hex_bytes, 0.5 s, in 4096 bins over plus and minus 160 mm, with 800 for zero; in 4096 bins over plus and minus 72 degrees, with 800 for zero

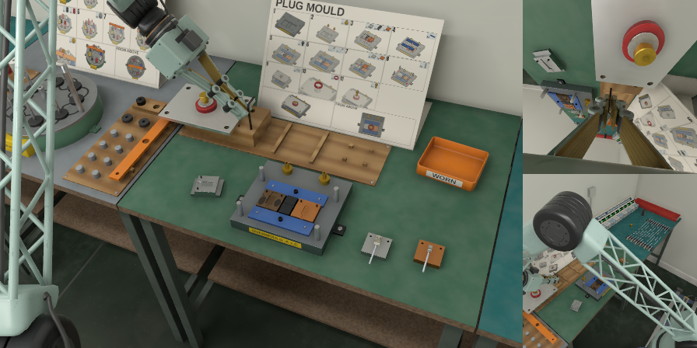R -125 786 989, 64 70 -31, 43 1 90, 4. Base. Camera 1672, -7 72 70, 100 9 0

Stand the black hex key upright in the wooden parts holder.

8008008008038007FCE53800800800
